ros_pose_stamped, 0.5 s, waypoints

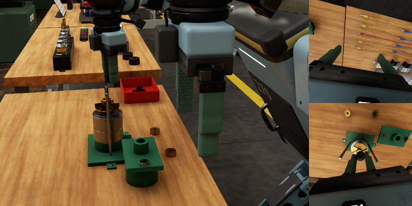R 509 -98 211, -1 1 -100, -39 92 1, 25. L 420 458 327, 0 0 -100, 0 100 0, 110. Base. Camera 520 867 516, -12 -92 -37, -99 13 -1
right_pose: {position: {x: 0.5092, y: -0.0981, z: 0.2115}, orientation: {x: 0.200, y: -0.980, z: -0.005, w: 0.006}}
right_gripper: {position: 0.0248}
left_pose: {position: {x: 0.4195, y: 0.4577, z: 0.3266}, orientation: {x: -0.001, y: 1.000, z: 0.001, w: 0.000}}
left_gripper: {position: 0.1100}
base: {forward: 0.0000, left: 0.0000, turn_left: 0.000}

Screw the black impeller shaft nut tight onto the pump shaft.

right_pose: {position: {x: 0.5237, y: -0.0981, z: 0.2181}, orientation: {x: 0.267, y: -0.964, z: -0.005, w: 0.003}}
right_gripper: {position: 0.0157}
left_pose: {position: {x: 0.4194, y: 0.4577, z: 0.3268}, orientation: {x: -0.001, y: 1.000, z: 0.000, w: 0.000}}
base: {forward: 0.0000, left: 0.0001, turn_left: 0.000}
